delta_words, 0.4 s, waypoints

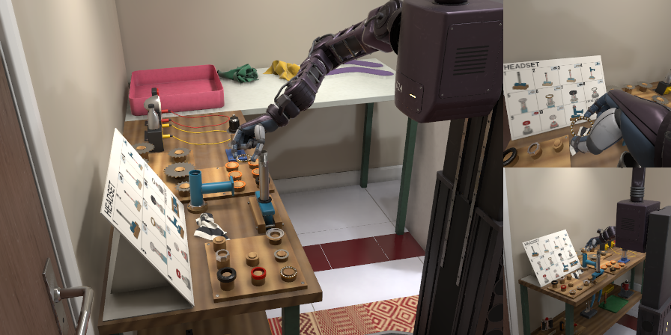R -37 536 1098, -27 75 -61, -91 0 40, 22, tips 14 15 105, 13 62 105, 5 37 58, -8 35 51, -18 34 46. Base. Camera 1557, -2 46 89, 100 4 0

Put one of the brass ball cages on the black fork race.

R right 45 away 59 ccw 4 close 15t499504499i500495499m500500500r500500500l500500500 B500499500
